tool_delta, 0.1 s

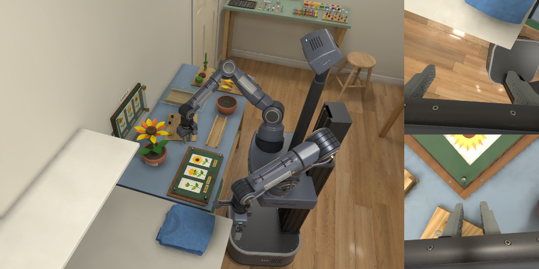R -56 1264 1165, 0 100 0, -82 0 -58, 25. L 160 1081 563, 0 100 0, 4 0 100, 110. Base. Camera 1335, 2 72 69, 100 -2 0

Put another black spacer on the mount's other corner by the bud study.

R447483500500500503500 L500500500500500500500 B500500500
